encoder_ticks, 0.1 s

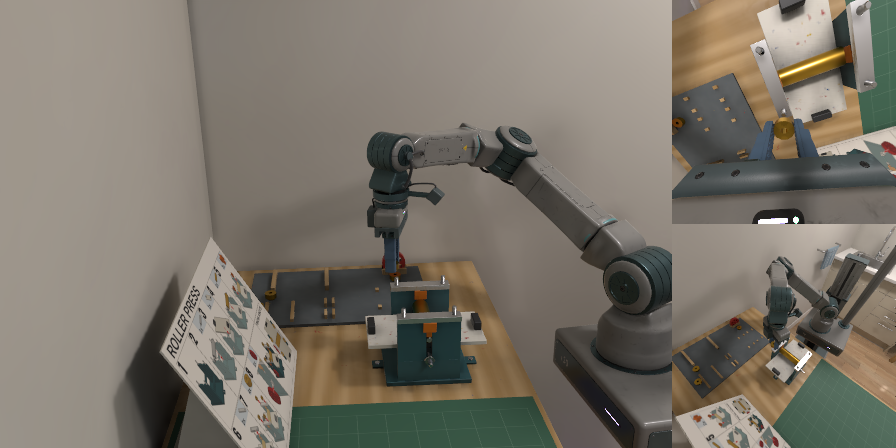R joints 65 61 103 95 121 -98 -122, 530 -104 190, 0 1 -100, 37 93 1, 26. Torso joints 400. Base. Camera 790 1139 753, -11 -93 -35, -99 14 -4
2786,2739,3215,3131,3426,932,655,26,400,0,0,2048

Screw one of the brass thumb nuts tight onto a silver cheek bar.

2788,2740,3215,3137,3425,935,659,16,400,0,0,2048
